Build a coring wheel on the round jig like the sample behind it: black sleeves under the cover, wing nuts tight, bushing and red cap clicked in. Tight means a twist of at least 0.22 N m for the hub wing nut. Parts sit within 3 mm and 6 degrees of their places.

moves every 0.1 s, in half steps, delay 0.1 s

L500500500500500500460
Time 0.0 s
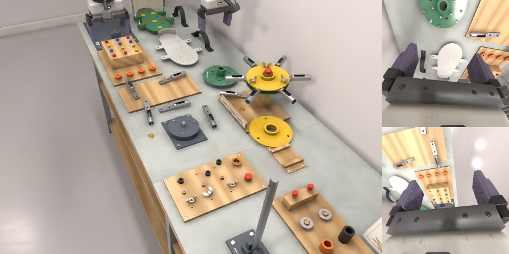C543 R435624483500600500410500456094e359586513 L519641532500600500410500456094e518623608

L508524493500498500460
L517560483500496500460
L523588475500494500500
L526596472500492500460
L526596472500492500468
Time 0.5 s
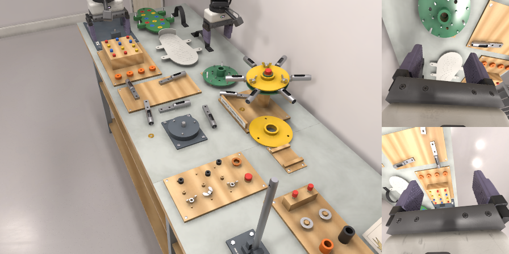C543 R435624483500600500410500456094e359586513 L521651529500600501411500454078e517623608

L526594472499492498500
L520576480
L509552492
L503526497
hold
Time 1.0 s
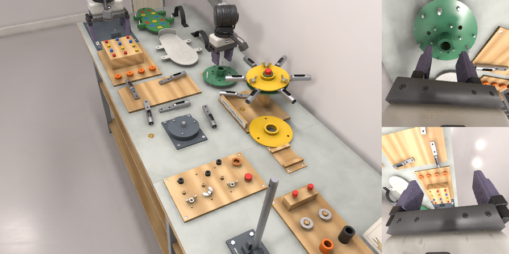C543 R435624483500600500410500456094e359586513 L527673523500600501414500449046e514622604

hold
hold
L500502500500498500500
L500512500
L500524500
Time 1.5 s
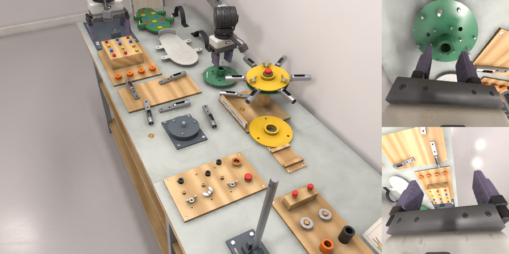C543 R435624483500600500410501456094e359586513 L527674523500600500414500449046e514622604

L500536500
L500542500
L500540500
L500532500
L500518500
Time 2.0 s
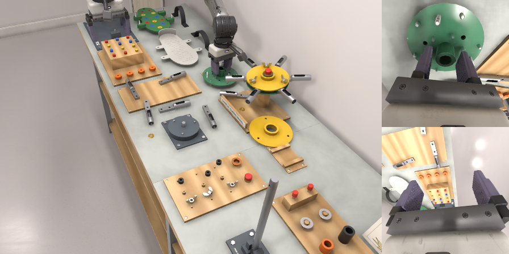C543 R435624483500600500410500456094e359586513 L527682523500600500414500449046e512622602

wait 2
L500500500500500500460
L500500500500500500460
L500500500500500500460
hold
L500500500500500500460
hold
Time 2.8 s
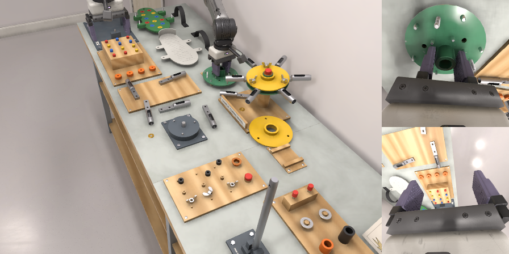C543 R435624483500600500410501456094e359586513 L527685523500600500414500449033e512622602

hold
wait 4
Le510496502
Le527490503
Le540484503
Le541478501
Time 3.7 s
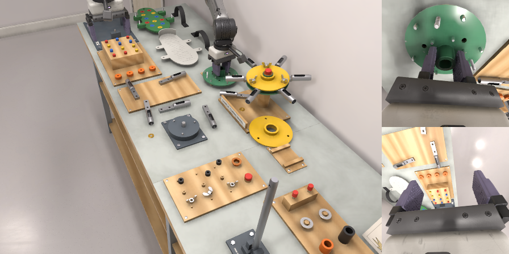C543 R435624483500600500410501456094e359586513 L527685523500600500414500449033e514621602

Le541476499
Le539474496
Le537474494
Le533470492
Le532470491
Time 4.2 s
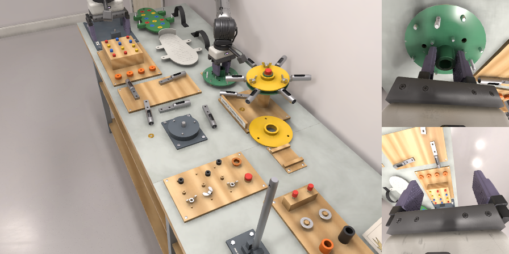C543 R435624483500600500410501456094e359586513 L527685523500600500414500449033e524615601

Le530468489
Le529468488
L500500500500500500500e525466486
Le522466483
hold
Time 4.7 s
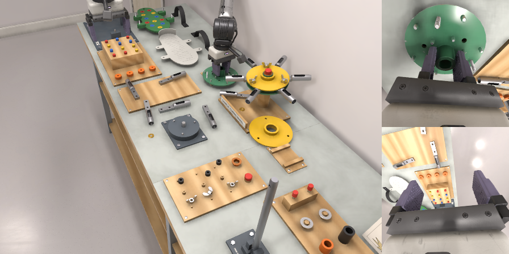C543 R434624483500600500410500456094e359586513 L527685523500600500414500449033e531607599

hold
hold
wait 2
R481514514497472497500 L492488491
R458530528496446495500 L482476479
R442540537498434494500 L467460462
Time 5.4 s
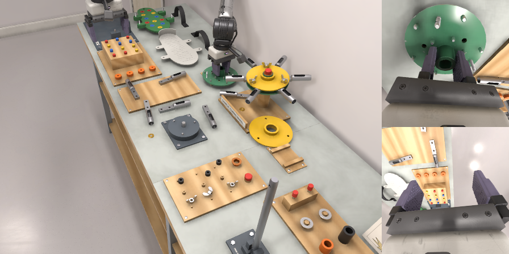C543 R434625484501600500413501450094e357586513 L527684523500600500414500449033e531607598

R444538536496432493500 L459446453
R447540536496430493500 L448444455
R447540536496430493500 L433452463
R445540537496430493500 L408464474
R442540537496430493500 L392468480e467498471
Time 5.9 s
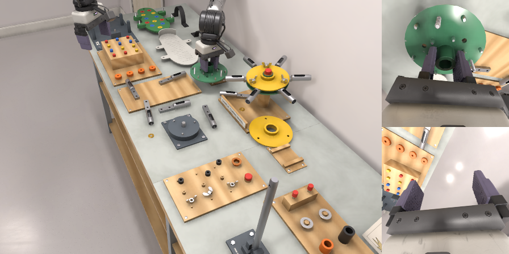C543 R418637495509600499464502407094e338586520 L512673513500600500414500448033e526604591

R445540537499430493500 L382468484e459500472
R447540536501430492500 L385468487e455502470
R446540539502430493500 L385472499500502500500e456508480
R444540539502430493500 L387478517500504500500e465512491
R445540540505430493500 L389484544500508500500e476520505
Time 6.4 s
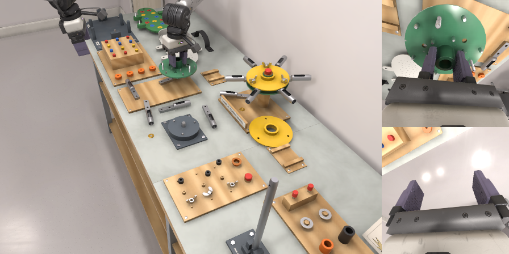C543 R403647505515599506526502404094e322583527 L482666511501600500414501449033e516605584

R445540540505430493500 L395488565500510500500e483528517
R445540540505430493500 L397492580501512502500e487532525
R442540540505430493500 L398494587501512502500e483532526
R444540539505432493500 L398496589501514502500e477532523
R450536533505438493500 L398496589500514500500e470532521
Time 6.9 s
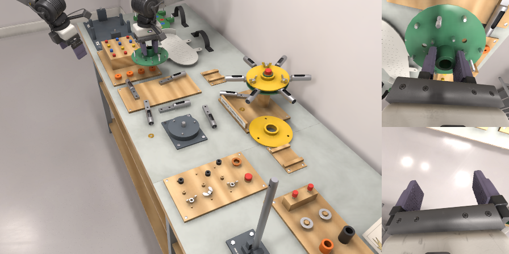C543 R388658515513597519578501438094e313580533 L454665530501600500409501458033e510612588

R469524522503462495500 L398496589500514500500e462530517
R487508506502486499500 L399494588500512500500e456528517
L398494587501512502500e449526515
L398494590501514502500e444526515
R502498499 L399494588501514502500e438524514
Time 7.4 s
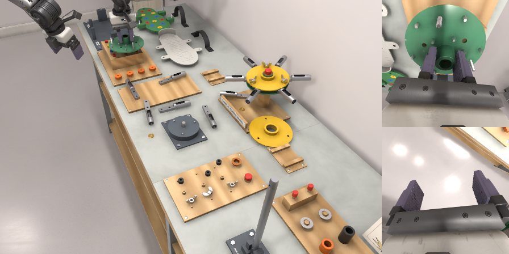C543 R383662519511596524590500457094e311579535 L431665550501600500406501467033e500620593

L408494580500512500500e438522514
L429494559500508500500e451514511
L455494537500506500500e468508506
L480494517e484504503
Le496502501
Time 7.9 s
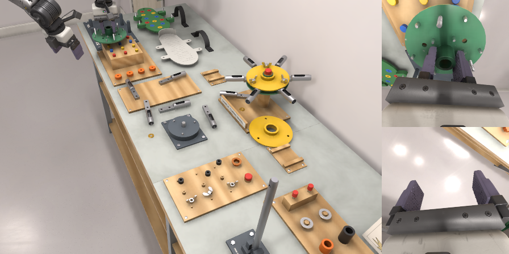C543 R383662519511597524590500457094e311579535 L409664569500600500403500477033e486625596

hold
hold
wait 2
B502500501
B507500503
L500496497 B515500506
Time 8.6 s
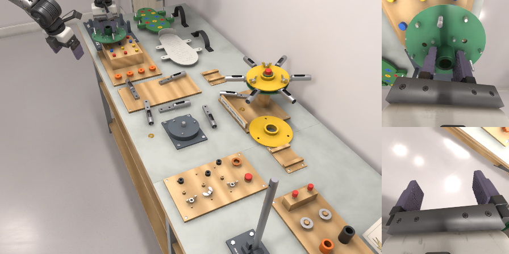C543 R383662519511597524590500457094e311579535 L409664569500600500403500477033e486625597

B523500509
B531499513
B539499516
B546499518
B552497521
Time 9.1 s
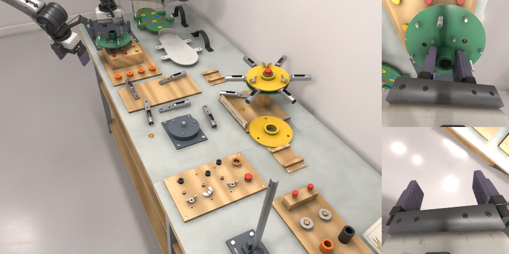C543 R392662506510597524592500460094e320579519 L417664557500600500404500473033e493625587

B558496523
B563496525
B567494527
B569492528
B571490529
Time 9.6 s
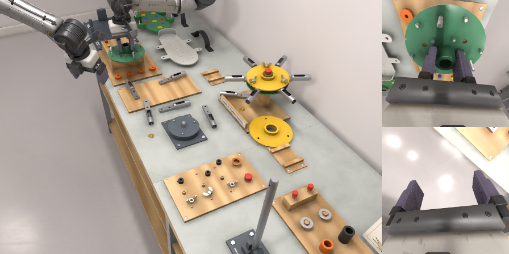C543 R416662476508596525595500468094e342579482 L436664529501600500406501465033e508625565

B573489529
B573487530
B572485530
B570485529
B568484528
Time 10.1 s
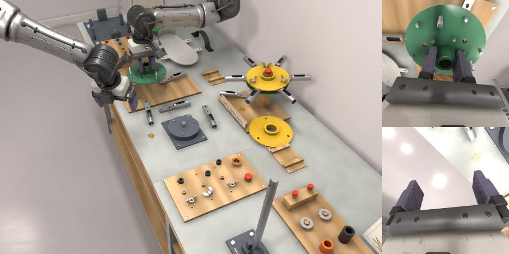C543 R442662442506597526597500478094e371579438 L457664497501600500410501456033e527625538

B564483527
B559483525
B554483522
B548484520
B542486518
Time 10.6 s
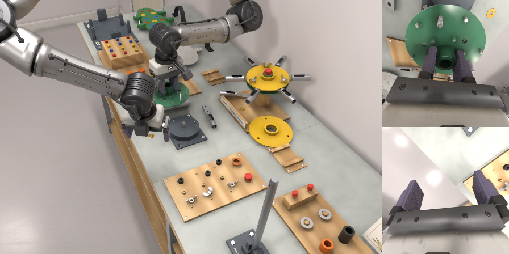C543 R471662408503597526599500488094e397579400 L480664464500600500415500447033e543625514

B535487515
B528489512
B520492509
B512495506
hold
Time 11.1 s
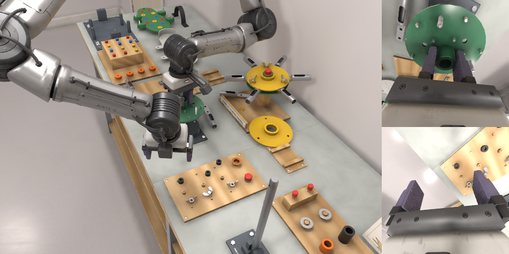C543 R484662392501597526600500493094e412579380 L490664448500600500418500443033e552625501

hold
hold
hold
hold
E498500
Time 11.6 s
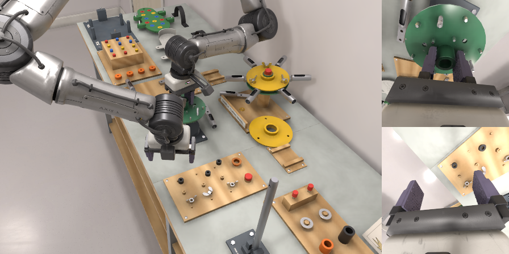C543 R485662390501597526600500494094e413579378 L491664447500600500418500442033e552625501

E485501
E459502
E425504
E392506
E366508
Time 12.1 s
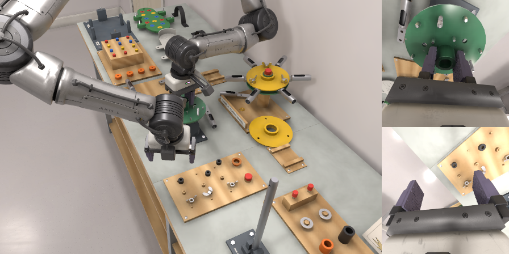C543 R485662390501597526600500494094e413579378 L491664447500600500418500442033e552625501

E350508
E345509
E352508
E371507
E399506
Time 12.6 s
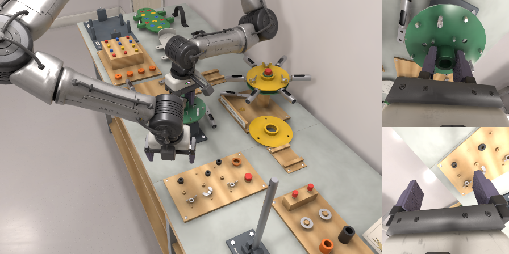C543 R485662390501597526600500494094e413579378 L491664447500600500418500442033e552625501

E434504
hold
hold
hold
hold
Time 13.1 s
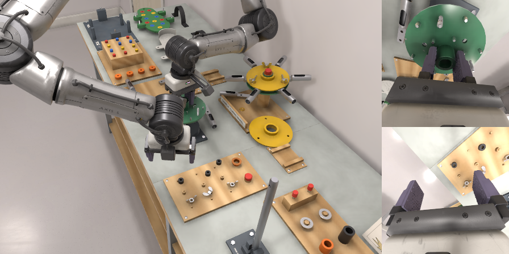C543 R485662390501597526600500494094e413579378 L491664447500600500418500442033e552625501

hold
hold
L502530496500494500500
L504560494500490500500
L504560496500490500500
L500536498
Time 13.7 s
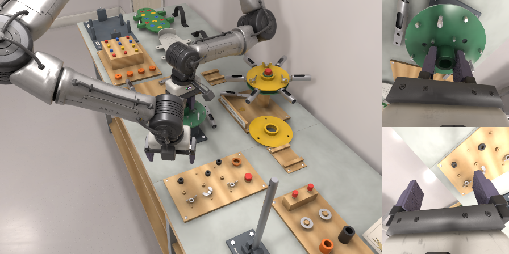C543 R485662390501597526600500494094e413579378 L492671446500600501420501439033e551627502

L500514498
hold
hold
L500496498
L500500498
L498502496
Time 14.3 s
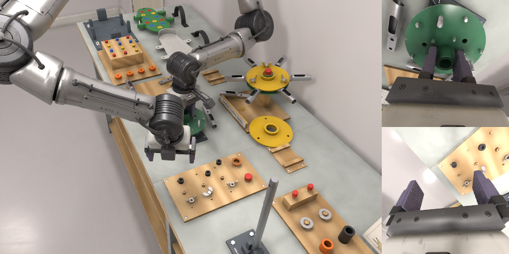C543 R485662390501597526600500494094e413579378 L492676446500600500422500438033e550628503

L498504498
L498506498
L500506500
L500506500
L500506500
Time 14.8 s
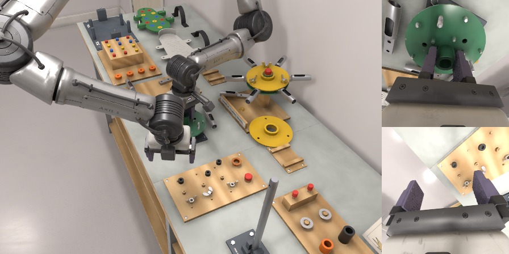C543 R485662390501597526600500494094e413579378 L492679445500600500422500438033e549628504

L500508498
L500506498
L500504498
hold
hold
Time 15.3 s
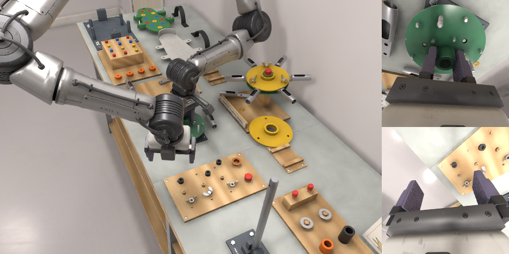C543 R485662390501597526600500494094e413579378 L492682445500600500422500438033e548628504

hold
L502500500498500502510
L502500500498500500505
L502502500500500500500
hold
L500500498
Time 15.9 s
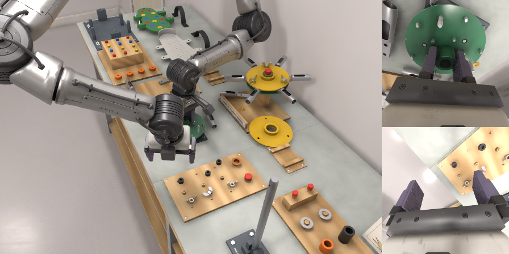C543 R485662390501597526600500494094e413579378 L492682445500600500422500437033e548628504

hold
L500490500
L500474502e512494494
L506452498
L516432490500498500500
